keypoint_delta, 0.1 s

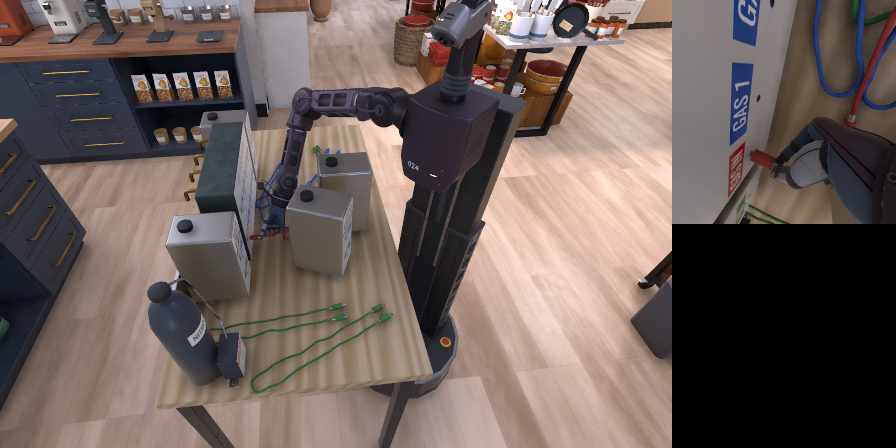R -252 900 830, -39 15 -91, -2 99 17, 0, tips 12 31 105, 14 45 106, 6 37 53, -8 34 48, -18 35 43. Base. Camera 1830, 0 71 70, 100 0 0

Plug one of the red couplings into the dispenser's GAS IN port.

R489498499499498500499498500t506533483i507467481m500501500r500500500l500500500 B500500500
